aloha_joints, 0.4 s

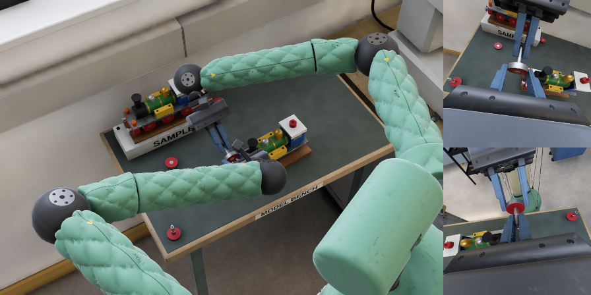R joints 80 42 -91 94 -51 107 -113, 674 -182 214, -78 14 -61, 18 98 -1, 9. L joints 92 11 -110 123 29 -90 -68, 628 -173 207, 79 -14 -60, -18 -98 0, 39. Torso joints 801. Base. Camera -73 438 1552, 45 -37 -81, -67 -74 -4
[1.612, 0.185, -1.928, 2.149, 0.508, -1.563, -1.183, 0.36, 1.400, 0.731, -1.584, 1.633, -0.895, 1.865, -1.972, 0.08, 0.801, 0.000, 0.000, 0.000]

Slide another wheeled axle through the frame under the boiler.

[1.612, 0.185, -1.928, 2.148, 0.510, -1.562, -1.184, 0.27, 1.399, 0.731, -1.584, 1.635, -0.893, 1.864, -1.970, 0.27, 0.801, 0.000, 0.000, 0.000]
